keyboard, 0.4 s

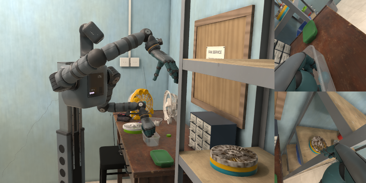R 132 127 1130, 0 100 0, 82 0 -57, 96, tips 15 -12 123, 21 106 124, 4 106 125, -13 107 122, -28 104 102. L 73 559 1538, 14 99 4, -28 0 96, 15, tips 15 -26 124, 15 -66 125, 6 -45 65, -10 -42 58, -21 -41 53. Camera 1328, 0 16 99, 100 -1 0

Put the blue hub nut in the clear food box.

L> f1 z2 thumb 0 8 1 index -1 -8 1
